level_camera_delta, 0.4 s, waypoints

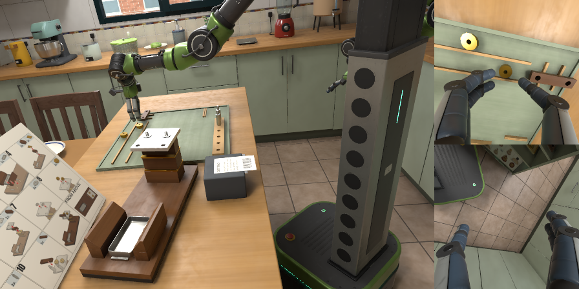R 509 530 1303, -24 91 34, -52 -42 74, 126, tips 0 -75 146, 12 74 147, -12 74 147. L -391 458 1187, 0 100 0, -7 0 100, 39, tips 0 29 145, 12 -27 146, -12 -27 147. Base. Camera 1386, -5 47 88, 99 11 0

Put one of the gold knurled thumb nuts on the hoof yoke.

R500500500500500500500i500500500m500500500 L501541499500513500500t500500500i500500500m500500500 B500500500
